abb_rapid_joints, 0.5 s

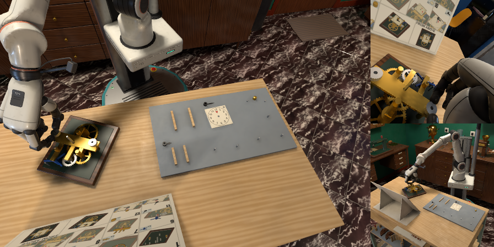R joints 56 9 115 12 22 -29, 422 -467 66, 1 0 -100, 68 -74 1, 7, tips 20 45 154, 27 84 156, 9 64 102, -14 59 90, -31 58 81. Torso joints 391. Base. Camera 870 -300 661, -38 30 -87, 55 83 5
MoveAbsJ [56.4,9.3,114.9,12.1,22.3,-29.2], vmax, fine, tool0;
g_MoveTo 7.3;
Set_thumb [19.8,45.4,153.9];
Set_index [27.3,84.4,156.3];
Set_middle [9.3,63.5,101.5];
Set_ring [-14.0,59.0,90.5];
Set_little [-30.6,57.6,81.0];
Set_torso [391.1];
Set_base [0.0,0.0,0.0];

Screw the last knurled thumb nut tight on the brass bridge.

MoveAbsJ [56.3,9.2,115.1,11.7,22.3,-28.6], vmax, fine, tool0;
g_MoveTo 15.3;
Set_thumb [19.0,40.0,154.0];
Set_index [29.2,89.5,156.4];
Set_middle [9.3,63.5,101.0];
Set_ring [-14.0,59.1,90.7];
Set_little [-29.8,57.7,80.1];
